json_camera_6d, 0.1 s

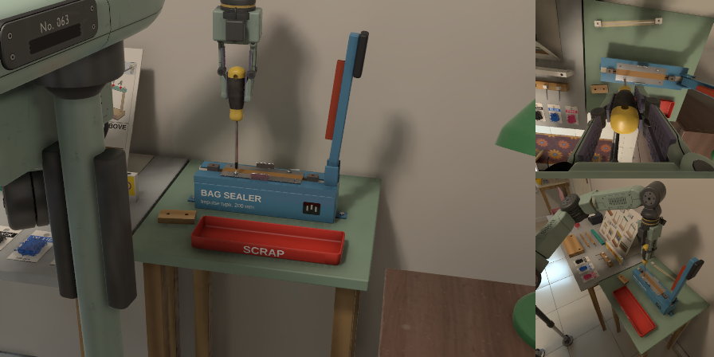R -57 -167 1315, -3 91 41, 100 6 -6, 30. Base. Camera 642, 3 -91 -41
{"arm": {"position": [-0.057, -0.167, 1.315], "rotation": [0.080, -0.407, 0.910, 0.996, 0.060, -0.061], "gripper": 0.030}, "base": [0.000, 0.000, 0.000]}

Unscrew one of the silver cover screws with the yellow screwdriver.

{"arm": {"position": [-0.056, -0.167, 1.314], "rotation": [0.553, -0.325, 0.767, 0.832, 0.260, -0.490], "gripper": 0.000}, "base": [0.000, 0.000, 0.000]}
